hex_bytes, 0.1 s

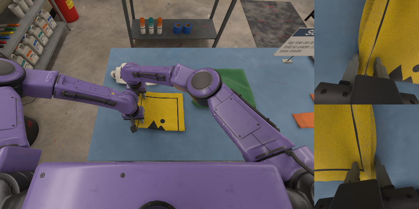R -96 677 396, 8 100 0, -100 8 0, 35. L -100 677 252, 8 100 1, 100 -8 1, 34. Base. Head 0 63. Camera 1535, 0 89 45, 100 0 0

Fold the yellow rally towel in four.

8007F1801800800800ADA7FF80D800800800800ADF800800800800800
